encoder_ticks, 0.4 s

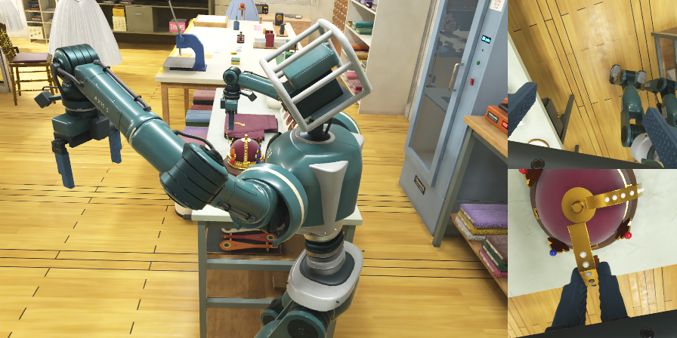R joints 88 56 -75 71 84 -102 164, 529 -424 201, 0 0 -100, -50 87 0, 13. L joints 4 128 20 88 130 -111 11, 328 433 458, 0 0 -100, 0 -100 0, 110. Torso joints 424. Base. Camera -283 924 870, 40 -78 -48, -87 -48 5
3050,2686,1193,2854,3008,887,3918,13,2094,3500,2277,3044,3523,782,2173,110,424,0,0,2048

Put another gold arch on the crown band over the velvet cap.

3010,2692,1191,2865,3002,928,3921,0,2094,3500,2277,3044,3523,782,2173,110,424,0,0,2048
